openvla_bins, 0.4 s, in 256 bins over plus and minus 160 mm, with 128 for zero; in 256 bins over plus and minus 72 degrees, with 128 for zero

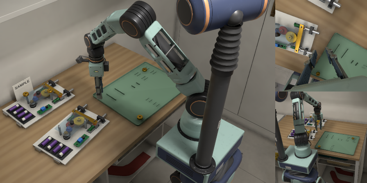R -177 2 1492, 0 77 63, -1 -63 77, 37. Base. Camera 1068, 0 -77 -64

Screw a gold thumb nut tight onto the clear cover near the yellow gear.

179 87 189 128 108 111 69 128 128 128
